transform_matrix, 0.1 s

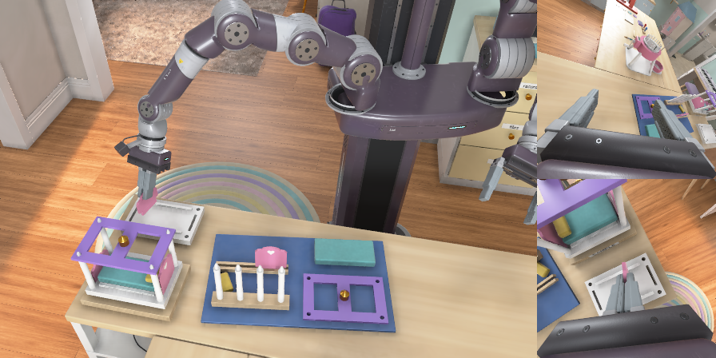R 205 -720 131, 36 -23 -91, -54 -84 0, 5. L 449 70 268, 67 -52 -53, -41 -85 33, 94. Base. Camera 1100 -484 1007, -72 6 -69, 8 100 0
right matrix: 0.766 -0.535 0.356 0.205 -0.485 -0.845 -0.226 -0.720 0.422 0.000 -0.907 0.131; gripper: 0.005
left matrix: 0.623 -0.408 0.667 0.449 0.000 -0.853 -0.522 0.070 0.782 0.325 -0.532 0.268; gripper: 0.094
base: 0.000 0.000 0.000

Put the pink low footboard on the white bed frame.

right matrix: 0.833 -0.396 0.386 0.182 -0.355 -0.918 -0.176 -0.750 0.424 0.009 -0.905 0.123; gripper: 0.000
left matrix: 0.624 -0.408 0.667 0.450 0.000 -0.853 -0.521 0.069 0.782 0.325 -0.532 0.268
